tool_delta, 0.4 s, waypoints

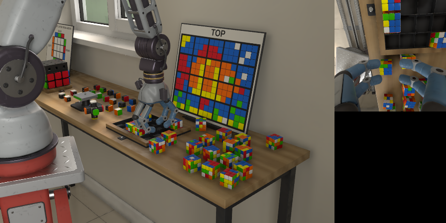R -44 442 1066, 1 100 0, 77 -1 64, 35, tips 18 -26 131, 18 25 131, -18 25 130, -18 -25 130. Base. Camera 1286, -1 34 94, 100 2 0

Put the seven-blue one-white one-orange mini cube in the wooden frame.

R340487509501499511499t500500500i500500500m500500500r500500500
